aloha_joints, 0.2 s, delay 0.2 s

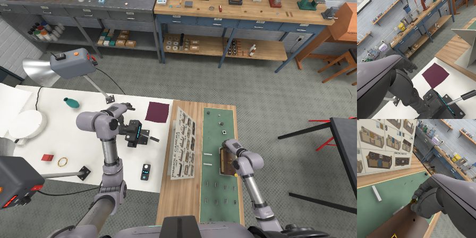R joints -30 22 114 27 -46 -13, 311 -328 112, 0 0 -100, 95 31 0, 4, tips 15 38 123, 22 62 126, 5 52 123, -12 43 56, -28 40 51. L joints 8 10 122 21 -94 -10, 481 269 319, 0 0 -100, -94 34 0, 96, tips 15 12 123, 26 -105 124, 5 -106 125, -16 -106 122, -40 -102 103. Torso joints 732. Base. Head -3 69. Camera 216 -3 939, 36 -2 -93, -5 -100 0
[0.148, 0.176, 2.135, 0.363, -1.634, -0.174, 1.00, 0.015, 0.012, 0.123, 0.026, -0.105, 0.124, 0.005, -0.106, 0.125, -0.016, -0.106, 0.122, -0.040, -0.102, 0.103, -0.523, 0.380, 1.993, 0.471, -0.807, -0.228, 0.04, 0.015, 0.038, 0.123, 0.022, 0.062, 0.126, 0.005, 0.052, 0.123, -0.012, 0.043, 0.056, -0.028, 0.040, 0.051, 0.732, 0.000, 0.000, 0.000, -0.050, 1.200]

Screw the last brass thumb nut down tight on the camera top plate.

[0.147, 0.177, 2.135, 0.364, -1.634, -0.174, 1.00, 0.015, 0.012, 0.123, 0.026, -0.105, 0.124, 0.005, -0.106, 0.125, -0.016, -0.106, 0.122, -0.040, -0.102, 0.103, -0.529, 0.225, 1.985, 0.119, -0.803, 0.122, 0.00, 0.022, 0.067, 0.108, 0.020, 0.035, 0.114, 0.005, 0.047, 0.121, -0.012, 0.043, 0.055, -0.028, 0.040, 0.051, 0.732, 0.000, 0.000, 0.000, -0.050, 1.200]
